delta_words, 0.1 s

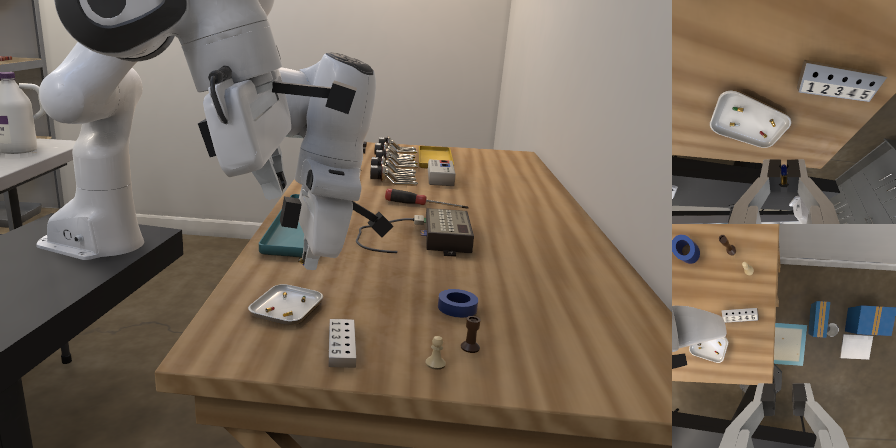R -60 172 609, 31 95 -2, -7 0 -100, 14. L -26 340 803, -17 98 -9, 17 -6 -98, 5. Camera 443, 1 34 94, 100 -3 0

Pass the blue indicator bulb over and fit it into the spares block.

R left 10 down 24 away 36 tipnear 2 ccw 5 tipright 7 L right 6 up 3 near 8 tipnear 2 ccw 2 tipleft 8 close 1
